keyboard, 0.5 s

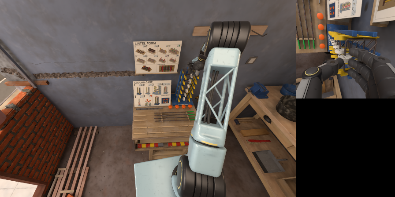R 413 635 897, -2 95 31, -5 -31 95, 10, tips 0 -17 175, 30 16 177, 0 16 178, -30 17 177. Base. Camera 1079, 0 74 68, 100 0 0

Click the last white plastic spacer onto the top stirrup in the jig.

> f1 z2 thumb 0 -12 5 index 0 5 3 middle 0 5 2 ring 0 5 3
